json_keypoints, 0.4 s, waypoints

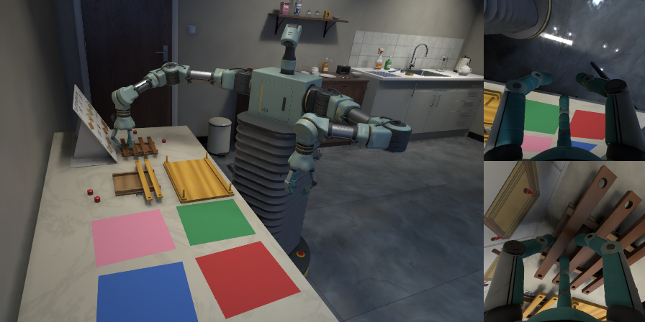R 475 -580 35, 0 0 -100, -87 49 0, 39, tips 0 -27 146, 24 14 147, -23 14 146. L 380 296 118, 0 0 -100, -26 97 0, 42, tips 0 29 147, 25 -15 147, -25 -14 147. Base. Camera 1347 702 693, -75 -51 -43, -59 80 9
{"right": {"points": [474.3, -580.5, 155.4, 500.2, -594.9, 35.5, 449.1, -566.1, 35.3], "thumb": [0.0, -27.3, 146.2], "index": [23.6, 13.8, 146.6], "middle": [-23.5, 13.8, 146.5]}, "left": {"points": [380.0, 296.1, 237.5, 371.9, 325.6, 117.5, 387.8, 265.8, 117.6], "thumb": [0.0, 29.2, 146.5], "index": [24.8, -14.6, 146.6], "middle": [-24.8, -14.5, 146.6]}, "base": [0.0, 0.0, 0.000]}

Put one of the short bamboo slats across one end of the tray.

{"right": {"points": [474.1, -581.0, 148.6, 494.8, -592.4, 28.7, 454.5, -569.6, 28.6], "thumb": [0.0, -21.8, 146.2], "index": [17.8, 10.1, 146.1], "middle": [-17.6, 10.1, 146.0]}, "left": {"points": [380.0, 296.8, 237.5, 371.8, 325.7, 117.3, 387.6, 266.2, 117.7], "thumb": [0.0, 30.2, 146.5], "index": [24.3, -14.6, 146.5], "middle": [-24.8, -14.2, 146.5]}, "base": [0.0, 0.5, 0.000]}
